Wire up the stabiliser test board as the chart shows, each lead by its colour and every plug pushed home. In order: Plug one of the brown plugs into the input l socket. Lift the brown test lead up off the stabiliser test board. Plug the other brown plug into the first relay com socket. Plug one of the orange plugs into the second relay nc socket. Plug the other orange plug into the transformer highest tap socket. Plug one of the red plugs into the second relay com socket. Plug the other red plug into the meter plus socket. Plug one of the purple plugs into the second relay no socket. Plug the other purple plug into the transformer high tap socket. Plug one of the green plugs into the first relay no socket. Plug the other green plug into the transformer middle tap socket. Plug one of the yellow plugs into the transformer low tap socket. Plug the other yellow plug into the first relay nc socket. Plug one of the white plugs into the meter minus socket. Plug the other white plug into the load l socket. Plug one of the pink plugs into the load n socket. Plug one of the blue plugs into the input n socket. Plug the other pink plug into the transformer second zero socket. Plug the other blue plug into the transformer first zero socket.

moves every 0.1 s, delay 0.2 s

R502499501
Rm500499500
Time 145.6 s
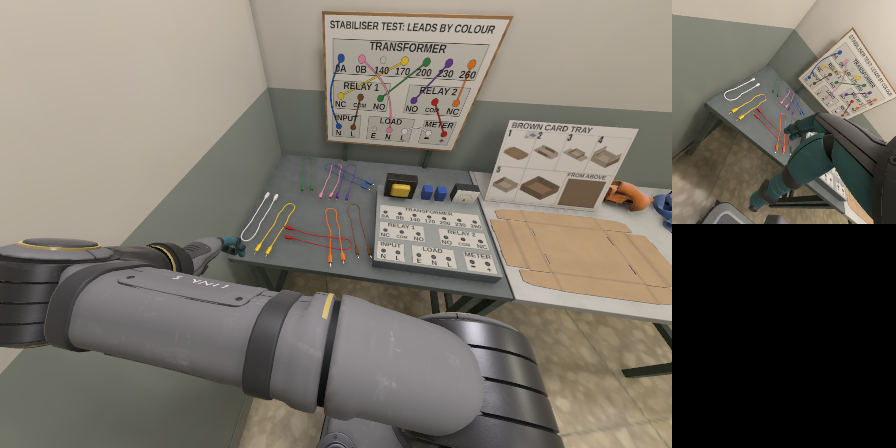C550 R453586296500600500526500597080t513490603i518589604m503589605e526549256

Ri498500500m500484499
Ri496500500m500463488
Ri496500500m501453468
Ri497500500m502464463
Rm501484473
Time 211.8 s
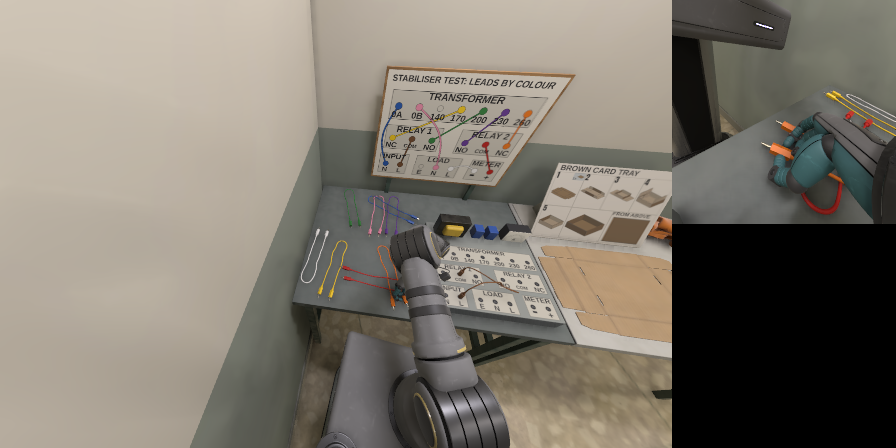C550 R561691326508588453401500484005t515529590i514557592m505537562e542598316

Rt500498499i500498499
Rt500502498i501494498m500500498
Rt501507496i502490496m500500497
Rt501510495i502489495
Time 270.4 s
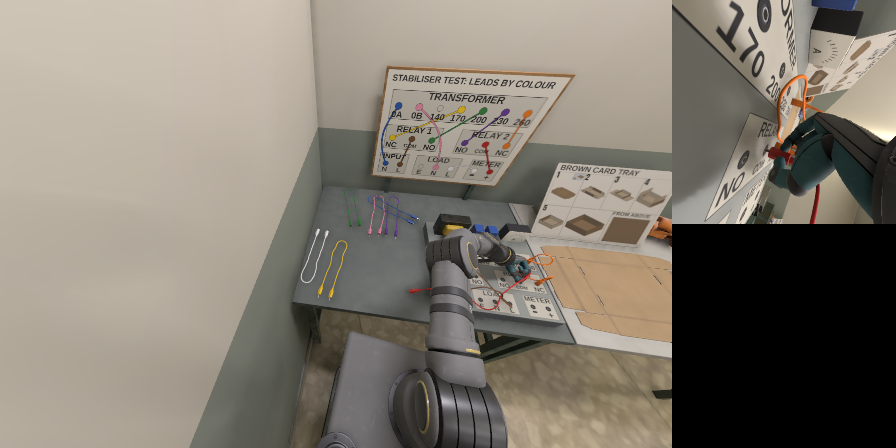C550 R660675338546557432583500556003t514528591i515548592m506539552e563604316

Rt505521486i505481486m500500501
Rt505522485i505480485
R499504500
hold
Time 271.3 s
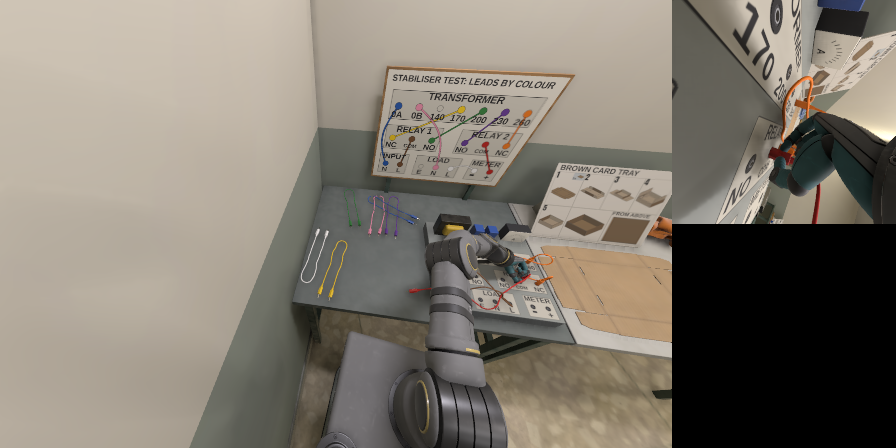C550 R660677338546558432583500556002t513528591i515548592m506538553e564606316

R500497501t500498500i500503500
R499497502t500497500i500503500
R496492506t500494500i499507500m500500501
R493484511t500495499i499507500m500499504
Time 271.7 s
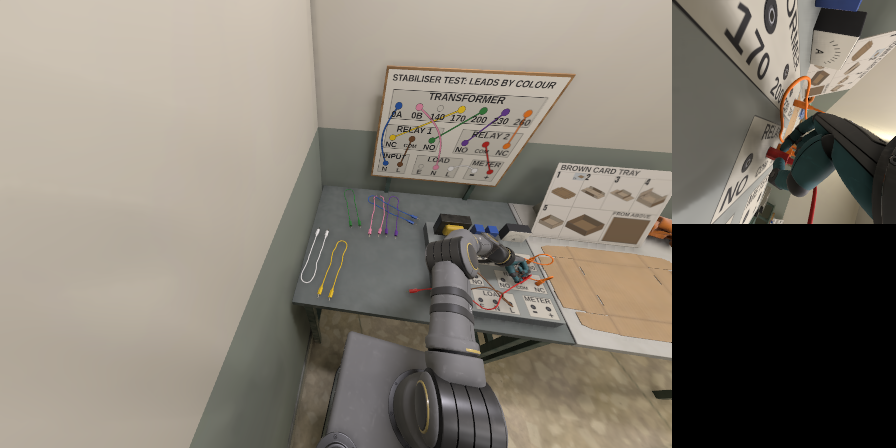C550 R660676338546558432583500556005t513526592i515550592m506538553e564605316

R491473515t501497499m500500505
R490464516m500500505
R491457513m499500505
R493454510
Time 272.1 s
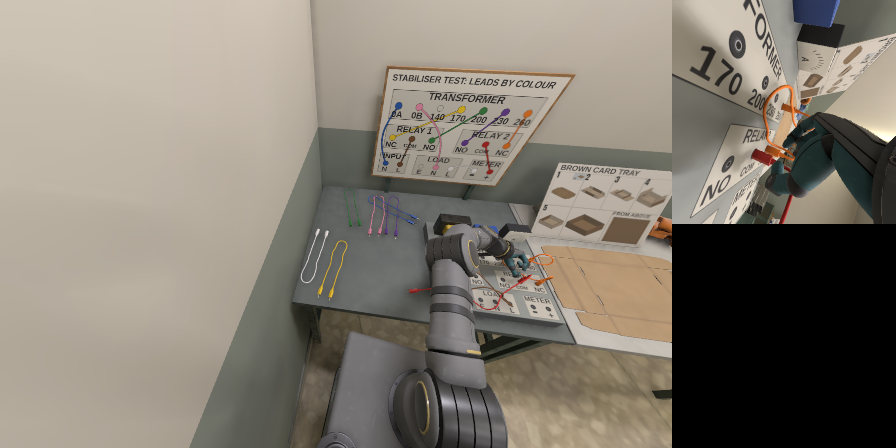C550 R658669342546558432583500556013t514521591i514557592m506538557e562602315

R496456506m500499503
R498462504
R499476501
R500489500
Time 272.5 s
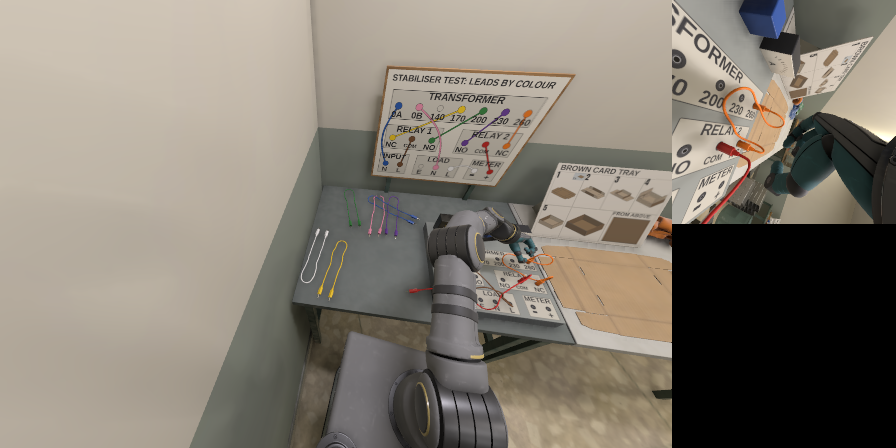C550 R655653346546558432583500556013t514521591i514557592m505537562e560592314

hold
hold
hold
B500501500
B499509500
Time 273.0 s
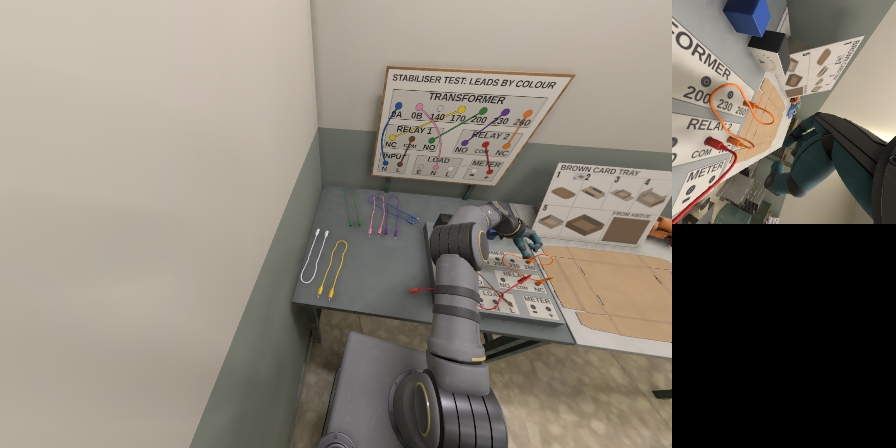C550 R655649346546558432583500556013t514521591i514557592m506537562e560589313

B496522500
B495531500
B495529500
B497517500
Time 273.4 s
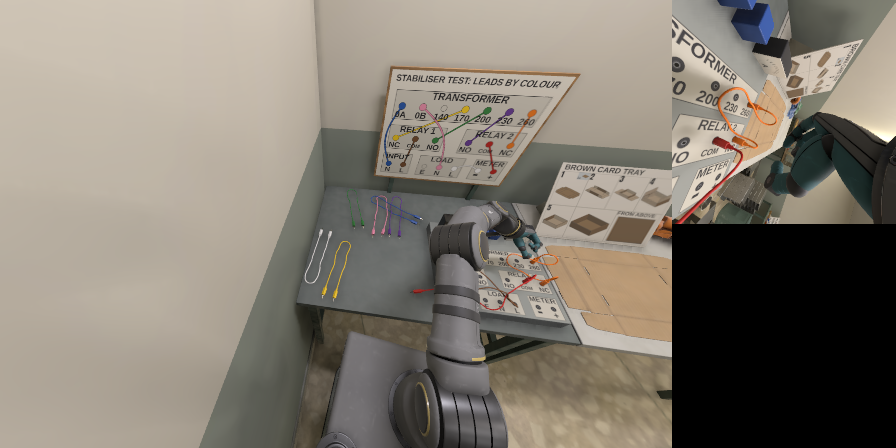C550 R655649346545558432583500556013t514521591i514557592m506537562e561589313

hold
hold
hold
hold
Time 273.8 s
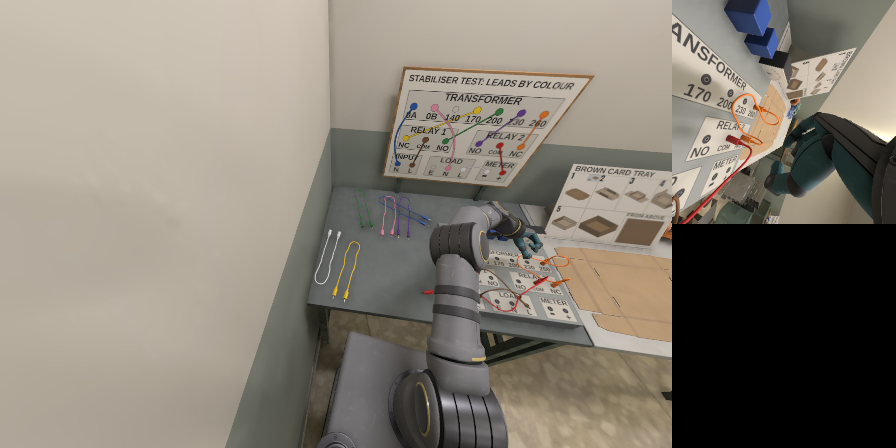C550 R655649346545558432583500556013t514521591i514557592m506537562e560589313

hold
hold
R487495496504496503500
R472492493508491506500
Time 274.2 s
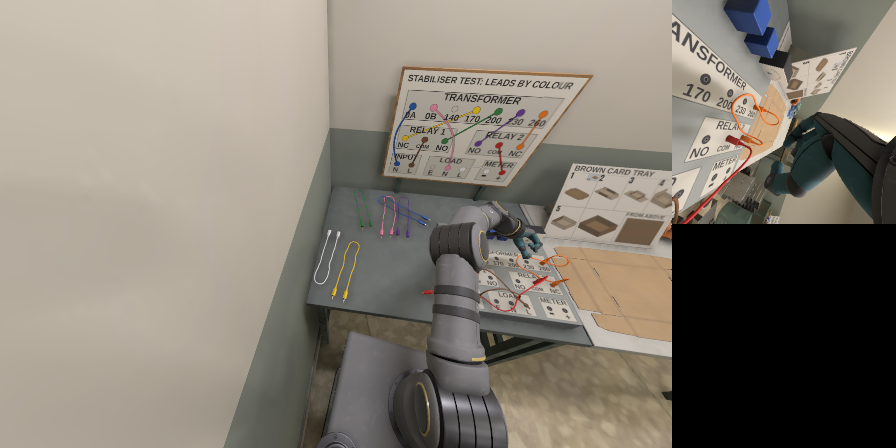C550 R655649346546558432583500556013t514521591i514557592m506537562e560589313

R456493488513485510500
R448498485516481514500
R446502484517479518500
R448504484516478520500
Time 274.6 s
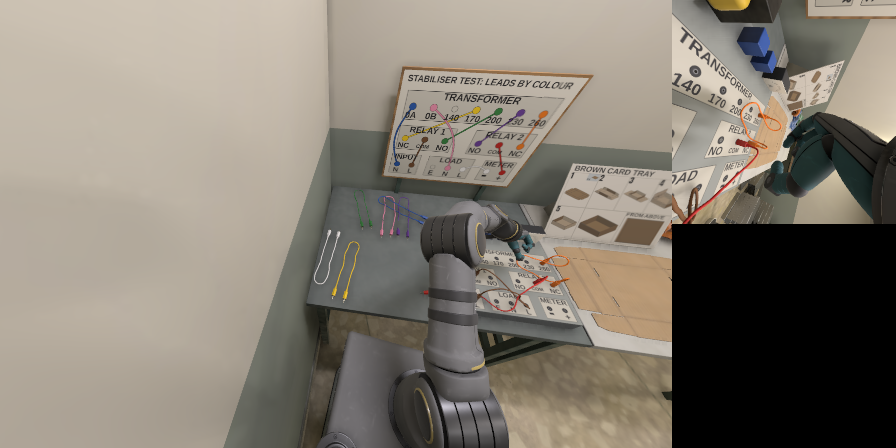C550 R645647344549568445575500566013t514521591i514557592m506537562e551578309

R451505484515478522500
R455505486514479522500
R465504490510483518500
R477503494507488513500
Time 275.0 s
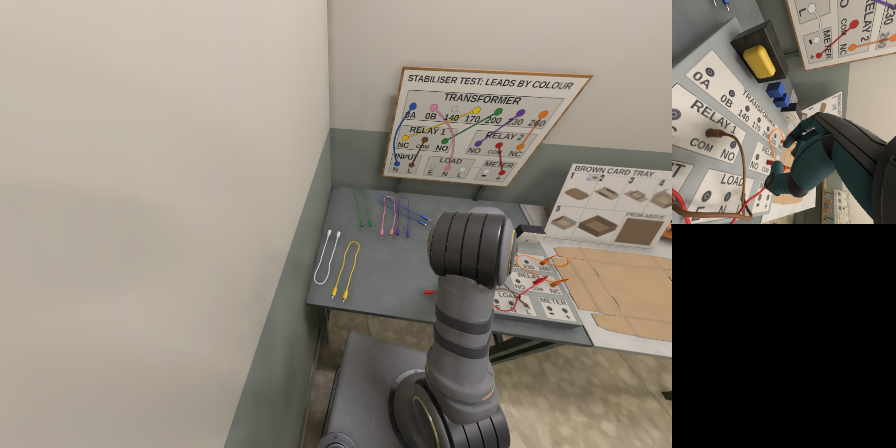C550 R626649339540588474554501584013t514521591i514557592m506537562e545560293

R484503496504491509500
R487503496503493508500
R487503496503493508500
R487503496503493508500
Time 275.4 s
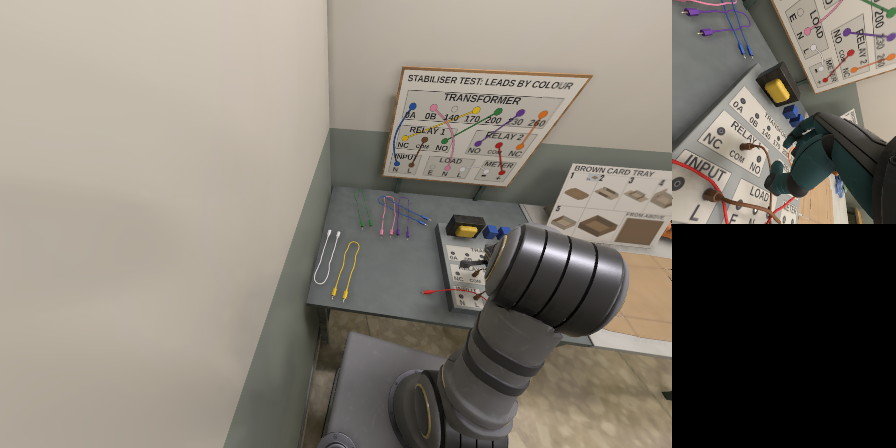C550 R616651337529595487540500592013t514521591i514557592m506537562e554551279

R487505496503493508500
R488506496503493508500
R488507497502493508500
R488506498502493508500
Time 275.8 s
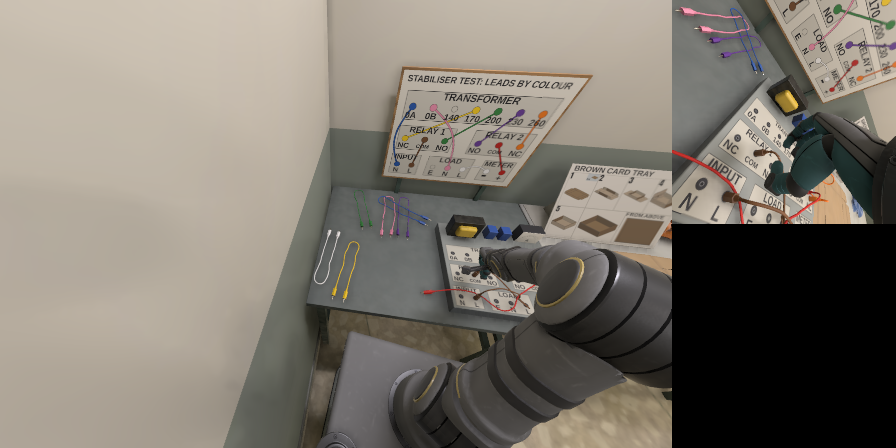C550 R611652335520598492531501595013t514521591i514557592m506537562e563550270

R488506498502494508500
R489505498503494507500
R488505498503493508500
R481514496503489512500
